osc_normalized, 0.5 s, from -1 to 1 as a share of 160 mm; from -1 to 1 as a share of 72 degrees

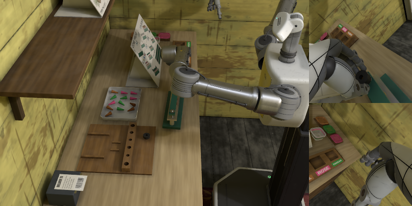R 347 -610 332, 0 0 -100, 42 -91 0, 104, tips 9 -10 133, 25 112 135, 7 113 135, -11 113 131. L 527 -224 123, 0 0 -100, 20 98 0, 28, tips 15 -28 134, 26 -72 136, 7 -73 136, -11 -47 60. Base. Camera 447 1370 1189, 10 -78 -61, -99 -12 0

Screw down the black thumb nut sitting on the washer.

[0.000, 0.000, 0.000, 0.000, 0.000, 0.000, -1.00, 0.000, 0.000, 0.000, 0.000, 0.000, 0.000, 0.000, 0.000, 0.000, 0.000, 0.000, 0.000, -0.002, 0.003, -0.001, 0.004, 0.003, 0.335, 0.31, -0.002, 0.024, 0.001, 0.001, -0.026, 0.000, 0.000, -0.021, 0.001, 0.000, 0.000, 0.000, 0.000, 0.000, 0.000]
